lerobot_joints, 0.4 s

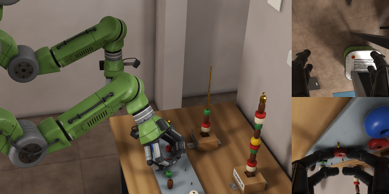R joints -27 -9 33 86 107 111 114, 541 -136 22, 50 -42 -76, 65 76 0, 20, tips 18 -18 129, 18 18 128, -18 11 125, -18 -11 125. L joints 14 -36 63 84 57 -144 131, 383 271 4, 0 0 -100, -5 -100 0, 126, tips 18 74 147, 18 -74 147, -18 -74 147, -18 74 147. Torso joints 601. Base. Camera 384 -1052 843, 7 84 -54, 100 -8 0
{"right_j1.pos": -26.7, "right_j2.pos": -8.8, "right_j3.pos": 32.8, "right_j4.pos": 86.0, "right_j5.pos": 106.9, "right_j6.pos": 111.0, "right_j7.pos": 113.8, "right_grip.pos": 16, "right_thumb_x.pos": 18.4, "right_thumb_y.pos": -17.6, "right_thumb_z.pos": 129.1, "right_index_x.pos": 18.4, "right_index_y.pos": 18.5, "right_index_z.pos": 128.3, "right_middle_x.pos": -18.4, "right_middle_y.pos": 10.8, "right_middle_z.pos": 125.5, "right_ring_x.pos": -18.4, "right_ring_y.pos": -10.6, "right_ring_z.pos": 125.1, "left_j1.pos": 13.5, "left_j2.pos": -35.6, "left_j3.pos": 63.1, "left_j4.pos": 83.7, "left_j5.pos": 57.2, "left_j6.pos": -144.4, "left_j7.pos": 130.9, "left_grip.pos": 100, "left_thumb_x.pos": 18.4, "left_thumb_y.pos": 74.0, "left_thumb_z.pos": 146.6, "left_index_x.pos": 18.4, "left_index_y.pos": -74.0, "left_index_z.pos": 146.6, "left_middle_x.pos": -18.4, "left_middle_y.pos": -74.0, "left_middle_z.pos": 146.6, "left_ring_x.pos": -18.4, "left_ring_y.pos": 74.1, "left_ring_z.pos": 146.5, "t1.pos": 601.4, "forward.pos": 0.0, "left.pos": 0.0, "turn_left.pos": 0.0}

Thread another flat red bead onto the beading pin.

{"right_j1.pos": -26.9, "right_j2.pos": -9.0, "right_j3.pos": 35.5, "right_j4.pos": 86.9, "right_j5.pos": 104.9, "right_j6.pos": 114.8, "right_j7.pos": 109.5, "right_grip.pos": 5, "right_thumb_x.pos": 18.4, "right_thumb_y.pos": -14.6, "right_thumb_z.pos": 128.1, "right_index_x.pos": 18.4, "right_index_y.pos": 13.5, "right_index_z.pos": 127.3, "right_middle_x.pos": -18.4, "right_middle_y.pos": 12.8, "right_middle_z.pos": 127.5, "right_ring_x.pos": -18.4, "right_ring_y.pos": -12.6, "right_ring_z.pos": 127.1, "left_j1.pos": 13.5, "left_j2.pos": -35.6, "left_j3.pos": 63.1, "left_j4.pos": 83.8, "left_j5.pos": 57.2, "left_j6.pos": -144.4, "left_j7.pos": 130.9, "left_grip.pos": 100, "left_thumb_x.pos": 18.4, "left_thumb_y.pos": 74.0, "left_thumb_z.pos": 146.6, "left_index_x.pos": 18.4, "left_index_y.pos": -74.1, "left_index_z.pos": 146.5, "left_middle_x.pos": -18.4, "left_middle_y.pos": -74.1, "left_middle_z.pos": 146.5, "left_ring_x.pos": -18.4, "left_ring_y.pos": 74.1, "left_ring_z.pos": 146.5, "t1.pos": 601.5, "forward.pos": 0.0, "left.pos": 0.1, "turn_left.pos": 0.0}
